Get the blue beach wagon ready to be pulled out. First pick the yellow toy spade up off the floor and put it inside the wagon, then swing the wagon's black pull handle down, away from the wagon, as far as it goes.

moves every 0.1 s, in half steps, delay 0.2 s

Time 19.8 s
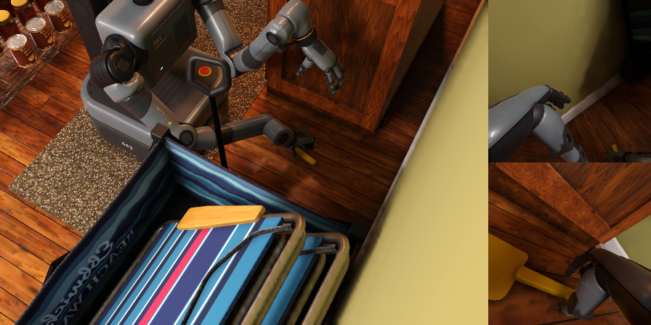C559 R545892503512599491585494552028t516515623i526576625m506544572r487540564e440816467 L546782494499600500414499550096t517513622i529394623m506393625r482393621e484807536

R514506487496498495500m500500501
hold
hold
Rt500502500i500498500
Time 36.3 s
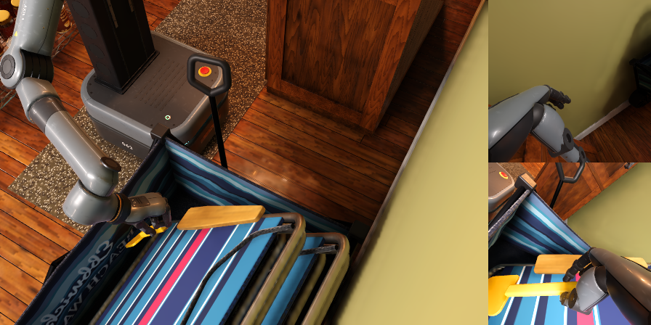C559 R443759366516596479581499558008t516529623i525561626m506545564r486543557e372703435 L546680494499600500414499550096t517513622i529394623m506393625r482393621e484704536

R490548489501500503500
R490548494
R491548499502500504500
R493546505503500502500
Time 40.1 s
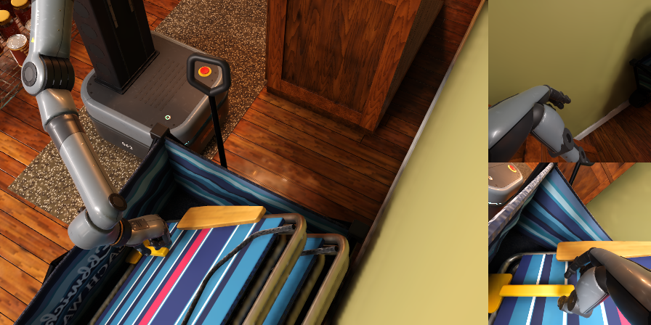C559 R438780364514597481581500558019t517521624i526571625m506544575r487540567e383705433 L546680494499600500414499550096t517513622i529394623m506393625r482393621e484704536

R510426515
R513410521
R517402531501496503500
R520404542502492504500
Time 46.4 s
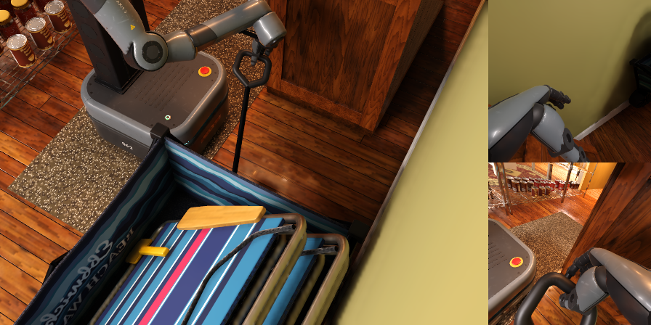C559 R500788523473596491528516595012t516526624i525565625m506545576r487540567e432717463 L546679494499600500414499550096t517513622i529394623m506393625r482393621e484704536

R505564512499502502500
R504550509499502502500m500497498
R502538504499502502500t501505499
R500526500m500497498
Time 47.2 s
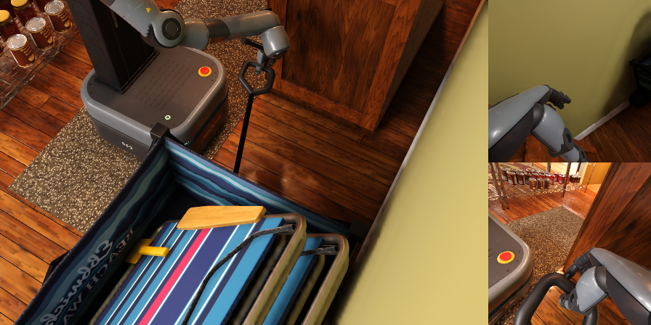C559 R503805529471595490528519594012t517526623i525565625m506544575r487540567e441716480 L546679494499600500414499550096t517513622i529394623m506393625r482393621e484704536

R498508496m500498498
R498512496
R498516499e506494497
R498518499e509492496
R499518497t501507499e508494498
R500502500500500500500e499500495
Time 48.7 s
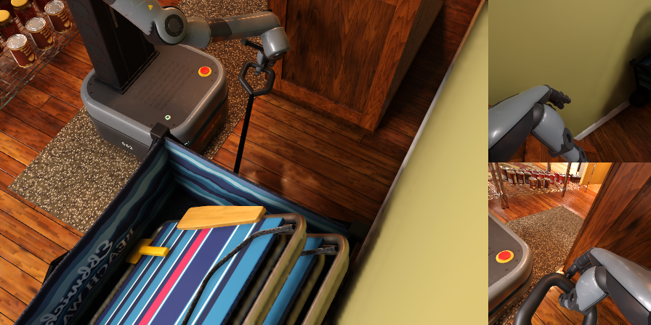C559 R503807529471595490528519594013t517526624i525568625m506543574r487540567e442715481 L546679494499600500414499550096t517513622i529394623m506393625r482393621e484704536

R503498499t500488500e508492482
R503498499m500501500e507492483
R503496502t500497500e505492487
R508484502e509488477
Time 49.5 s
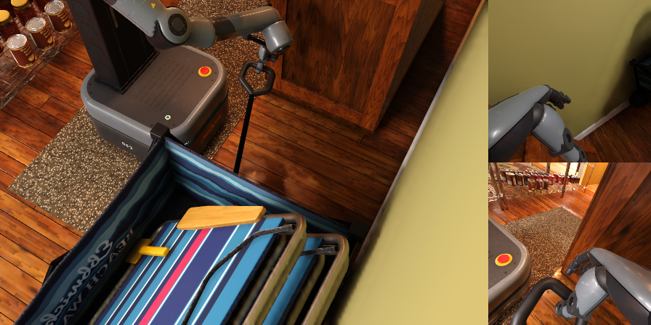C559 R505798529471595490528519594032t517513624i527580625m506543575r487540567e445711473 L546679494499600500414499550096t517513622i529394623m506393625r482393621e484704536

R489428468500500500500
R482438467
R483448469
R487458474e481496466
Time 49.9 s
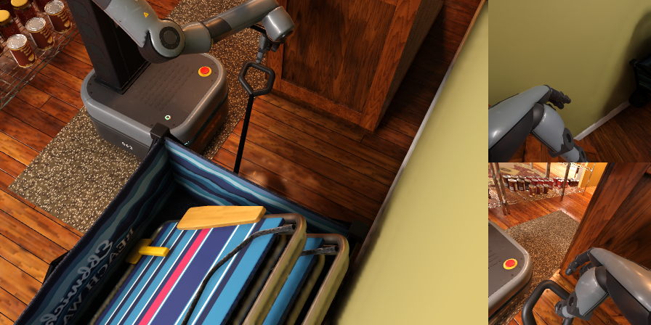C559 R503782524471595490528519594032t517513624i527580625m506543575r487540567e441709459 L546679494499600500414499550096t517513622i529394623m506393625r482393621e484704536

R491468481e486496476
R494482490
R498494496
hold
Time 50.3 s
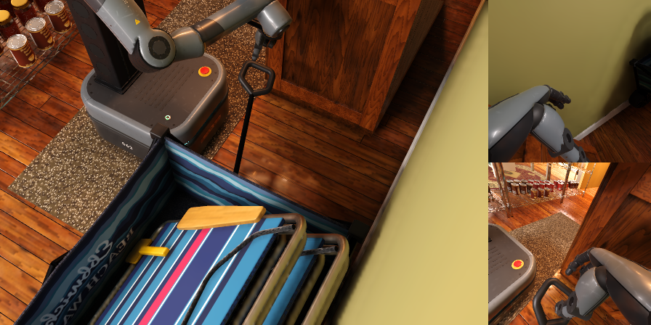C559 R501775520471595490528518594032t517513624i527580625m506543575r487540567e438708454 L546679494499600500414499550096t517513622i529394623m506393625r482393621e484704536

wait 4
R502504501
hold
hold
hold
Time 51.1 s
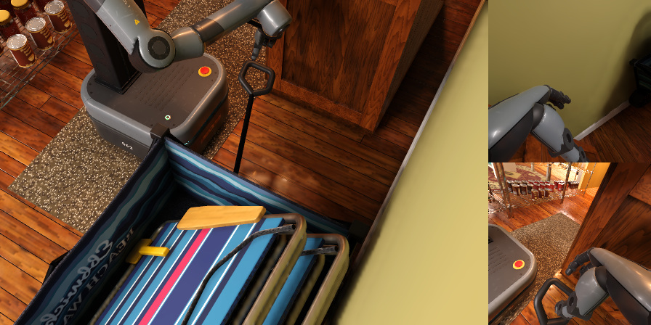C559 R501775520470595490528519594032t517513624i527580625m506543575r487540567e438708453 L546679494499600500414499550096t517513622i529394623m506393625r482393621e484704536

hold
hold
hold
hold
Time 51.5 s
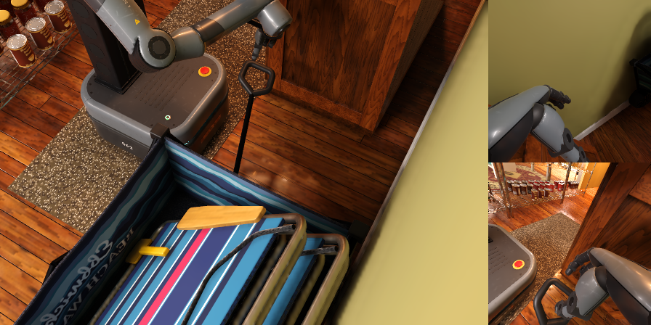C559 R501775520470595490528519594032t517513624i527580625m506543575r487540567e438708454 L546679494499600500414499550096t517513622i529394623m506393625r482393621e484704536

hold
hold
hold
hold
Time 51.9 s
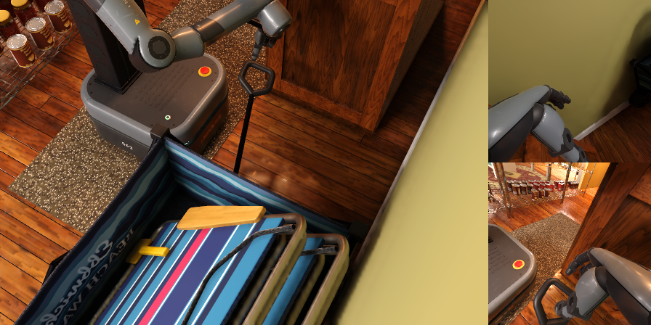C559 R501775520470595490528519594032t517513624i527580625m506543575r487540567e438708454 L546679494499600500414499550096t517513622i529394623m506393625r482393621e484704536

done
